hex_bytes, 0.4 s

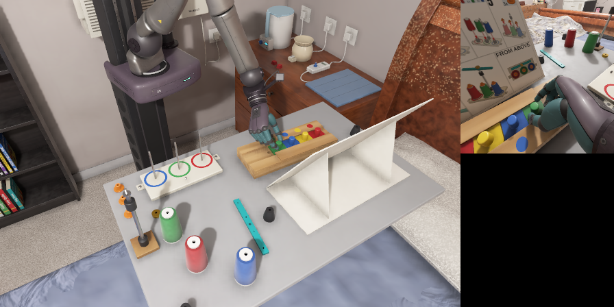R 147 694 795, 57 79 -25, -40 0 -92, 15, tips 15 26 124, 15 68 125, 6 43 73, -10 40 66, -22 39 60. Base. Camera 754, -1 68 73, 100 1 0

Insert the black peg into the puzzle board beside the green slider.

6C76A85747BD84C83FC2E7FE7B27FF7FC855800800800800800800800800800800800800800
